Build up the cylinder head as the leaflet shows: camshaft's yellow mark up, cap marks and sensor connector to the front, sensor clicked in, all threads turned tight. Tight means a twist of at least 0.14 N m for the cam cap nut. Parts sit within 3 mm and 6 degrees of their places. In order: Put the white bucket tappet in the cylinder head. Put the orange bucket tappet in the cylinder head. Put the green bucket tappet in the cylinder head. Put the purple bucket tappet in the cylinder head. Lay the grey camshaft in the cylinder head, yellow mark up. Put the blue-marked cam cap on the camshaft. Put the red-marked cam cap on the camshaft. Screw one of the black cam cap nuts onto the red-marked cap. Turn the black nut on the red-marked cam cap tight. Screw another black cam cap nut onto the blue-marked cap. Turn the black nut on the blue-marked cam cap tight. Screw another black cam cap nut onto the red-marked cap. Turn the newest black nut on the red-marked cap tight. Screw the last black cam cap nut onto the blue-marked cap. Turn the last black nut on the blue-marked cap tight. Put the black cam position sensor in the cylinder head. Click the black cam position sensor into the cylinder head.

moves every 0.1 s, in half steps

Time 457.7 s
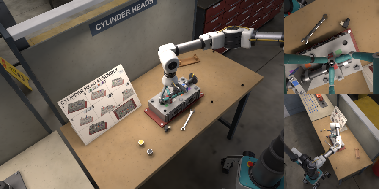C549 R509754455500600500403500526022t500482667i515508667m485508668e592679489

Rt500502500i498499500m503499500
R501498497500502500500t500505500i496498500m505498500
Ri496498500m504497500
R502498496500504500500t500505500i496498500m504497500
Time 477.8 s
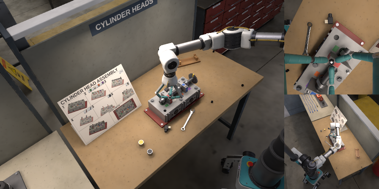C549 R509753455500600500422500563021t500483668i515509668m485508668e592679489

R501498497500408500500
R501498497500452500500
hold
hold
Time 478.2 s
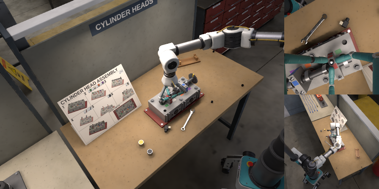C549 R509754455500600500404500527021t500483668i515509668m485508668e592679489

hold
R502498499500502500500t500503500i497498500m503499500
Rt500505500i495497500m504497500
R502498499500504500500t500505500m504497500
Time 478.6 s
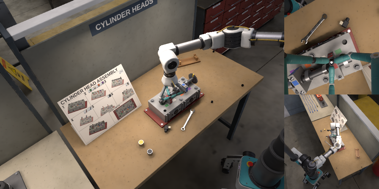C549 R509754455500600500404500527013t500487668i511506668m488506668e592679489

R502498496502508499500t500505500i495497500m504497500
R502498496502518499500t500501500i499500500m505498500
R501498497500534500500i499499499m501500500e500510496
R501498497500572500500t500509494i489494492m510494493
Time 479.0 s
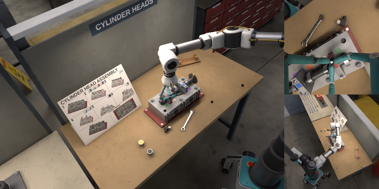C549 R509754455500600500409500541010t500488668i511505668m491505668e592679489

R502498496500608500500t500516489i481489487m517490487
R502498496500632500500t500516489i480489487m518489487
R502498496501640502500t500513493i480488486m520489486
R501498497501644502500i480487485m520489485
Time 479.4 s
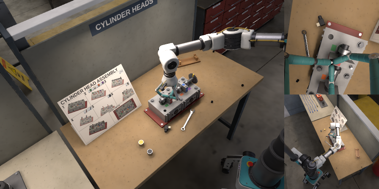C549 R509754455500600500463500593006t500492665i509506667m491505667e592680489

R501498497500646500500t500513492i479487484m521489484
R501498497500646500500t500514492i478487484m522488484
R501498497500646500500i478486483m523488483e501516493
R501498497500644500500t500515491i477486482m523488482
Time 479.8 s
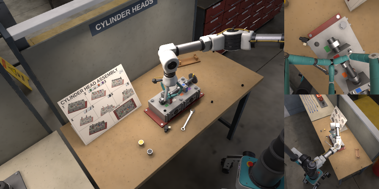C549 R509754455500600500548500588007t500492664i509506667m491505667e592682488

R501498497500644500500m524487481
R501498497502644499500t500516491i476485481m525487481
R501498497502646499500
R501498497500646500500t500516490i474485479m526486479
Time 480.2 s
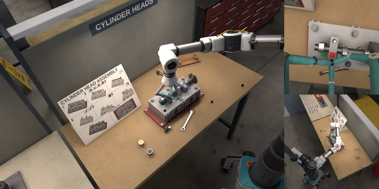C549 R509754455500600500598500519007t500492664i509506667m491505667e593684487

R502498499500646500500
R502498499500646500500e501516493
R502498499500646500500
R502498499500644500500
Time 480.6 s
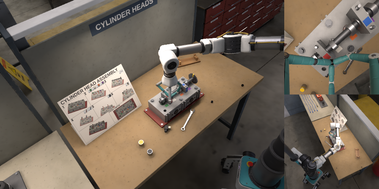C549 R509754455500600500578500437007t500492664i509506667m491505667e593687487

R502498499500644500500
R501498497500644500500
R501498497500642500500t500516491m527487478
R501498497500624500500
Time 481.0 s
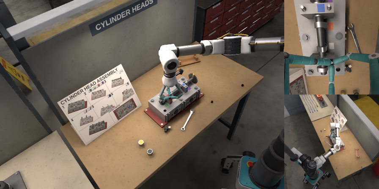C549 R509754455500600500503500400007t500492664i509506667m491505667e593689486

R501498497500602500500t500514493i476485481m525488480e500516488
R502498499500580500500t500509497i480488486m521490485
R502498499500564500500t500511495i478487483m523489482
R502498499500548500500t500513493i475486480m525488479
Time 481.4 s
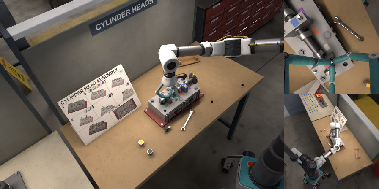C549 R509754455500600500457500410007t500491665i510505668m492506667e593691484

R503500498500536500500t500516491i472486477m526486477
R503500498500522500500
hold
hold
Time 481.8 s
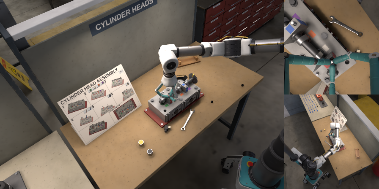C549 R509754455500600500446500416008t500492665i511505668m492507667e593691484

hold
R502498496500494500500t500512494i477489484m520488484
R502498496500486500500t500504498i491496495m508495495
Rt500499500i500500501m500500501
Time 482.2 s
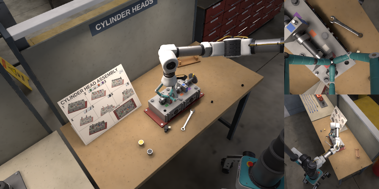C549 R509754455501600500450500413007t500491665i510505668m492506667e593691484

R503498498t500499500i501501500m499501500
Rt500498500i502501500m498502500
Rt500497500i502501500m498502500
Rt500494500i504502500m495503500
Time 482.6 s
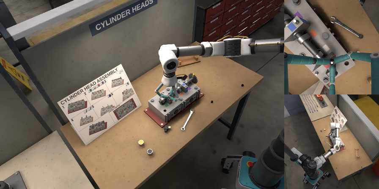C549 R509754455500600500451500413013t500488665i513507668m490508667e593691484

Rt500495501m495502500
Rt500496502m496500500
R501496497t500496502i502502499m497500500
R502484496
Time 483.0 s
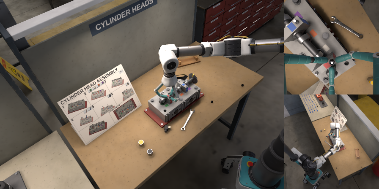C549 R509754455500600500451500413024t500482667i516509668m484509667e593691484

R508472498500494500500
R529464502500472500500m499500500
R556466510500444500500
R587478515500418500500
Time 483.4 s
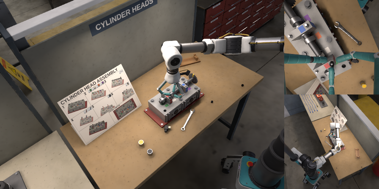C549 R515748456500600500470500405026t500481667i517510667m483510668e595691489

R607492522500400500500e567510590
R611510522500392500500e573504592
R608526519499390498500e571502581
R597538516501388497500e567508565
